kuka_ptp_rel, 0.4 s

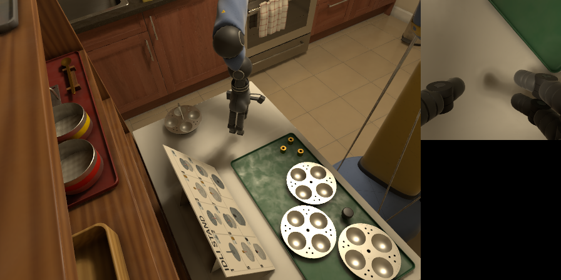R joints 58 70 -84 112 -70 -20 100, 558 -478 115, 1 -1 -100, 88 47 0, 56, tips 0 -42 177, 15 36 178, -15 36 178. Torso joints 891. Camera 1028 28 912, -33 -52 -79, -76 64 -11

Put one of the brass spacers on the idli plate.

PTP_REL {A1 -1.02, A2 -5.08, A3 -3.33, A4 6.05, A5 -0.79, A6 -6.04, A7 -3.48}
GRIP(51.0)
SET_thumb({thumb_x 0.0, thumb_y 1.5, thumb_z 1.1})
SET_index({index_x 0.0, index_y 5.5, index_z 1.0})
SET_middle({middle_x 0.0, middle_y 5.5, middle_z 1.0})
